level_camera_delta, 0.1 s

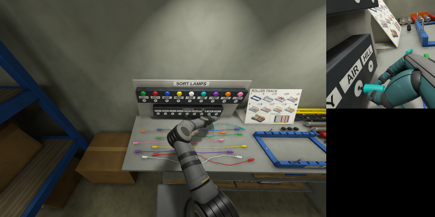R 393 650 631, 11 58 81, 99 0 -13, 4, tips 14 27 104, 13 50 106, 6 38 53. Base. Head 0 42. Camera 737, 0 66 75, 100 0 0

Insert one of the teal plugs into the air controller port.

R500500506500501500496t501508498i501492498m500500500 B500500500
